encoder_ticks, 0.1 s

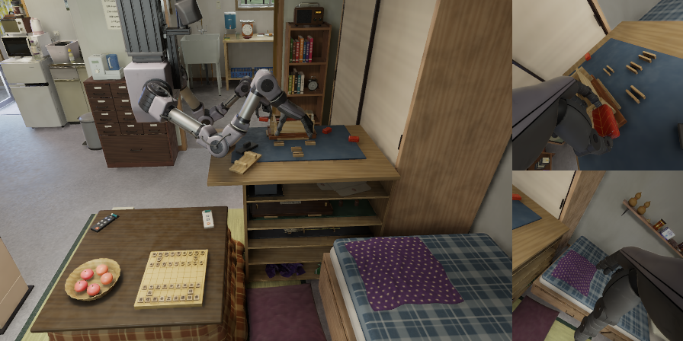R joints 58 26 95 27 -115 2, 593 -425 391, 0 0 -100, 100 0 0, 96, tips 15 -12 123, 26 105 124, 5 106 125, -16 106 122, -40 102 103. L joints 20 13 115 16 -97 1, 534 313 159, -1 0 -100, -99 10 0, 34, tips 15 -14 124, 24 -81 125, 5 -44 66, -12 -42 59, -28 -40 53. Torso joints 782. Base. Camera 404 -1539 914, 4 85 -52, 100 -5 -1
2703,2347,3128,2356,741,2075,96,15,-12,123,26,105,124,5,106,125,-16,106,122,-40,102,103,2276,2195,3353,2231,941,2064,34,15,-14,124,24,-81,125,5,-44,66,-12,-42,59,-28,-40,53,782,0,0,2048

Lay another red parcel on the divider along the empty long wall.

2703,2347,3127,2357,741,2075,96,15,-12,123,26,105,124,5,106,125,-16,106,122,-40,102,103,2360,2174,3223,2178,984,2070,18,16,-20,124,24,-76,125,5,-44,66,-11,-42,59,-27,-40,53,782,0,0,2048
